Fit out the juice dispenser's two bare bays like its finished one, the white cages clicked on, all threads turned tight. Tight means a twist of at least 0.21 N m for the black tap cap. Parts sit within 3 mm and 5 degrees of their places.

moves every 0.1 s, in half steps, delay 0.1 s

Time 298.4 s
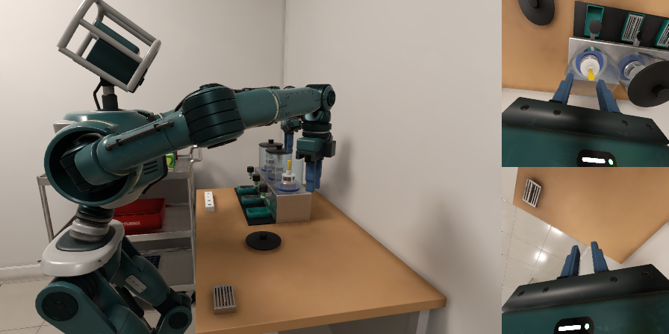C515 R537557419500600500559500581022e483509367 L535552527500600500492500600046e463507546

L454492407
L455520409e494488499
L457544415e500496498
L460566422e506508497
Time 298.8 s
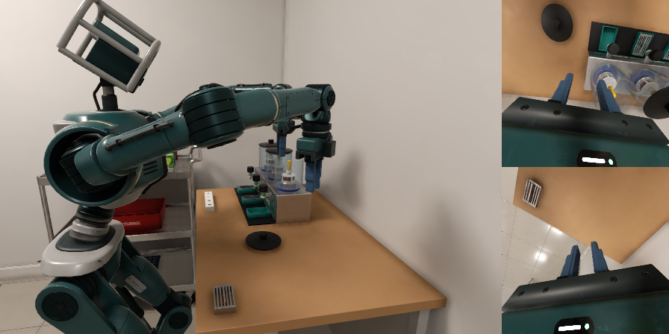C515 R537556419500600500559500581022e483509367 L525556507500600501492499600046e462504546

L466578432e513520494
L468588439498500502500e517526490
L473590445e519528488
L474592449e522530483
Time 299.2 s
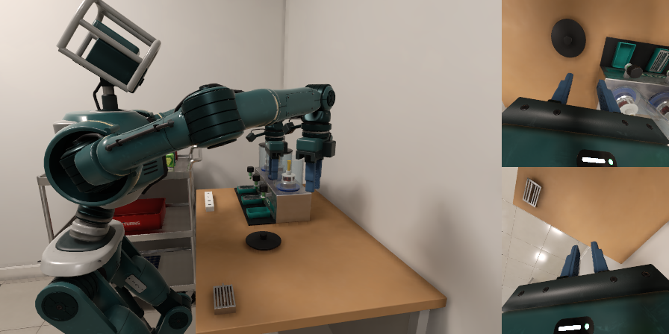C515 R537557419500600500559500581022e483509367 L519575493500600500492500600046e465509544

L474594451e524534479
L476596453e523538477
L479596456e523540473
L481590462e521540473
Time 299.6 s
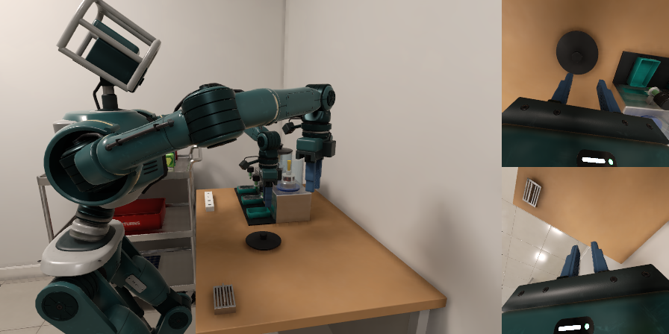C515 R537557419500600500559500581022e483509367 L514596482500600501492499600046e471517538

L484582470e519540474
L490562483
L497540494
L502518500
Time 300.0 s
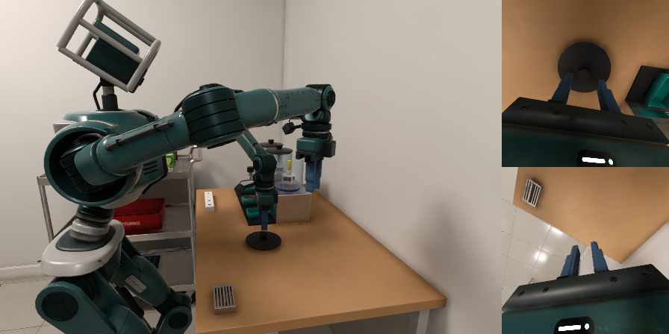C515 R537557419500600500559500581022e483509367 L512611478500600501492499600046e474524534

L500506502
hold
hold
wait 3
L502518498
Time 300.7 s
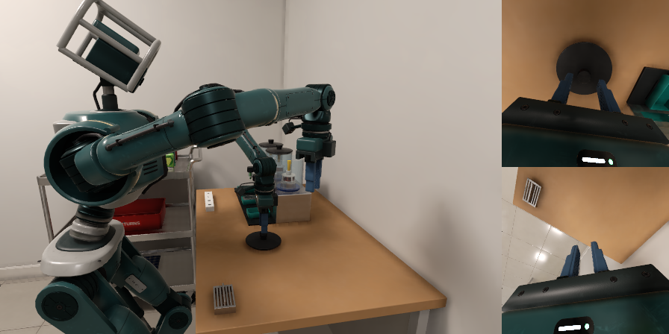C515 R537557419500600500559500581022e483509367 L512611478500600500492500600046e474525534

L502534496
L500538496
L500530498
L500516500
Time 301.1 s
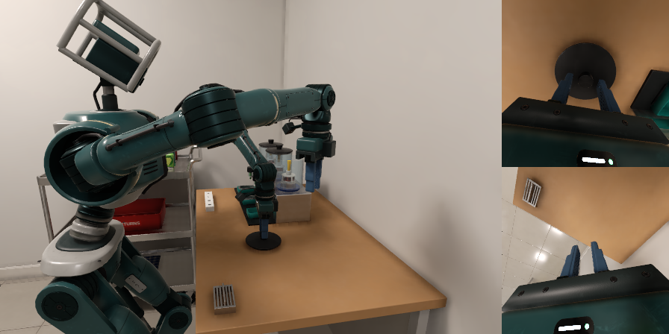C515 R537557419500600500559500581022e483509367 L512618477500600500492500600046e475529532

hold
L500500500
L500500500498500500470
L500502500
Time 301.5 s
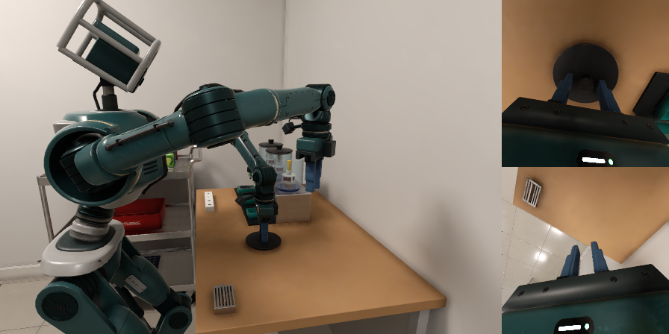C515 R537557419500600500559500581022e483509367 L512619477500600500492500600046e475530533

hold
hold
hold
hold
hold
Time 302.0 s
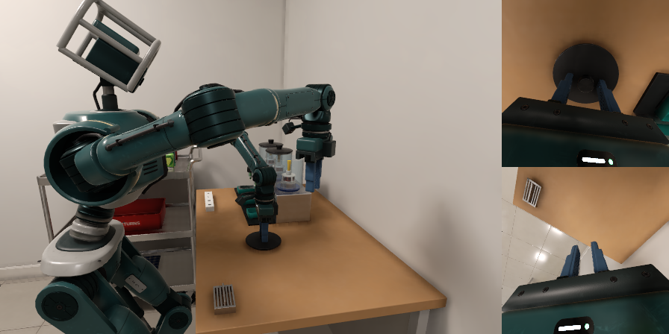C515 R537557419500600500559500581022e483509367 L512619477500600500492500600040e475530533

hold
hold
hold
hold
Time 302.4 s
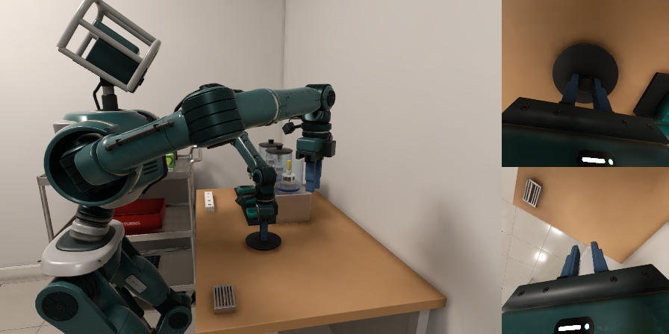C515 R537557419500600500559500581022e483509367 L512619477500600500492500600025e475530533

hold
L500480502
L500456502e495470507
L502428502e491454509
L502410504e487446512
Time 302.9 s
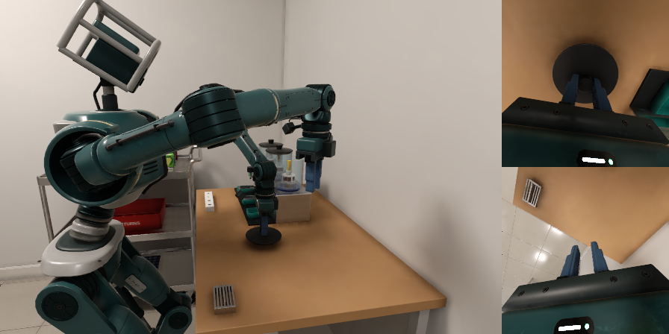C515 R537557419500600500559500581022e483509367 L512610478500600500492500600025e474524534

L505400509
L508398513
L510398519
L516400528502500500500e478454517
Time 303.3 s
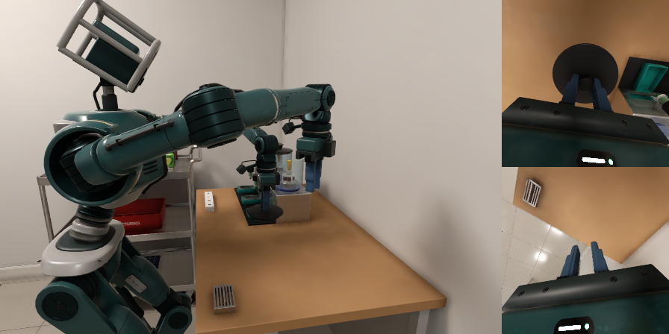C515 R537557419500600500559500581022e483509367 L513587481500600499492501600025e469513539

L521406538e478460517
L524412547e478468519
L529418557e478474521
L532424565e480478519
